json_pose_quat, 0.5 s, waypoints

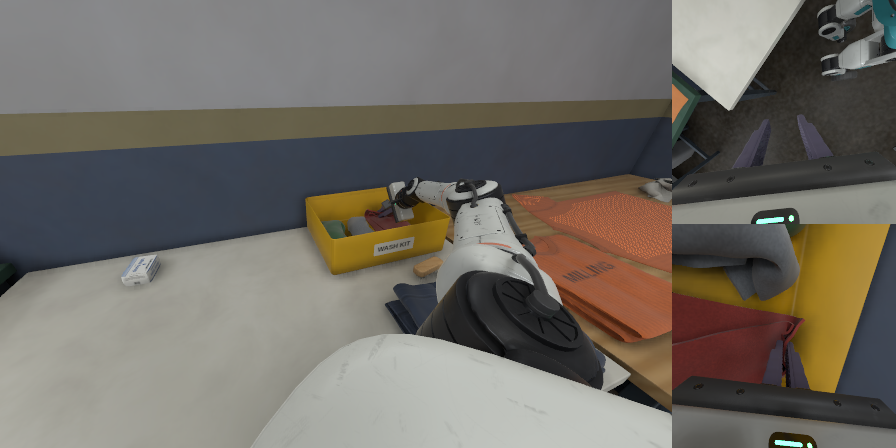R 303 -957 31, 53 -55 -65, 45 -46 76, 7. L 365 315 221, 15 -10 -98, -99 -1 -15, 51. Base. Head -66 29. Camera 107 -83 462, 36 -80 -48, -91 -41 0
{"right": {"position": [0.303, -0.957, 0.031], "rotation": [0.390, 0.840, 0.341, 0.159], "gripper": 0.007}, "left": {"position": [0.365, 0.315, 0.221], "rotation": [0.017, -0.704, 0.704, -0.089], "gripper": 0.051}, "base": [0.000, 0.000, 0.000], "head": [-1.150, 0.499]}

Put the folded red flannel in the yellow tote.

{"right": {"position": [0.302, -0.957, 0.032], "gripper": 0.013}}
